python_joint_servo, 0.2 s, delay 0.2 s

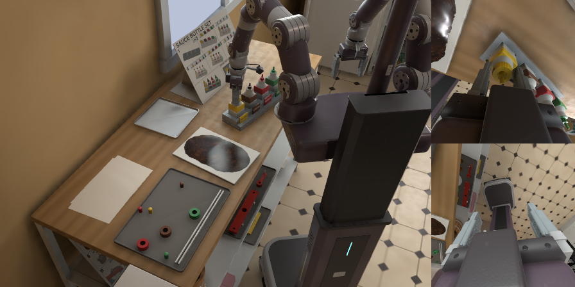R joints -18 11 13 127 0 28 18, 335 -100 262, 0 0 -100, 0 -100 0, 94. L joints 20 28 40 89 1 23 52, 410 318 127, 0 -1 -100, 96 -28 0, 47. Torso joints 878. Base. Camera -969 576 1165, 73 -9 -68, -12 -99 0
right.servo_j([-0.311, 0.198, 0.229, 2.219, -0.002, 0.497, 0.313])
right.gripper.move(0.094)
left.servo_j([0.357, 0.491, 0.700, 1.554, 0.020, 0.395, 0.914])
left.gripper.move(0.047)
torso.move(0.878)
base.move(0.000, 0.000, 0.000)

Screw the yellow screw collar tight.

left.servo_j([0.358, 0.488, 0.702, 1.560, 0.031, 0.385, 1.073])
left.gripper.move(0.010)
